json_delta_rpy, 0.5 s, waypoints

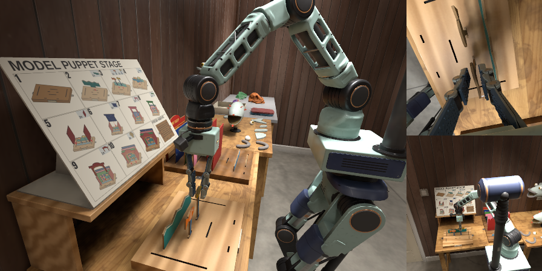R 449 346 100, 0 0 -100, 100 0 0, 20. Base. Camera 302 857 448, 25 -91 -33, -96 -27 3

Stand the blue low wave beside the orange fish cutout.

{"arm": {"position": {"x": -1.0, "y": -3.2, "z": 23.5}, "rotation": {"roll": 0.1, "pitch": -0.1, "yaw": 0.0}, "grip": 0.14}}
